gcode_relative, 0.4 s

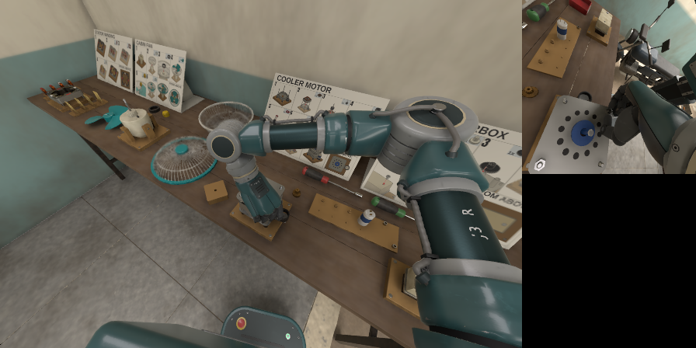R 370 54 117, 11 5 -99, -58 -81 -11, 6, tips 17 32 106, 18 62 108, 6 43 74, -10 40 66, -21 39 59. Base. Camera 129 15 554, 63 13 -76, 20 -98 0

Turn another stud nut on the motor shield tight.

G91 G1 X-0.1 Y-0.4 Z-0.2 A0.3 B0.2 C-0.9 S0.0
M100 (thumb) 0.6 4.3 0.9
M100 (index) -0.7 -4.1 -0.7
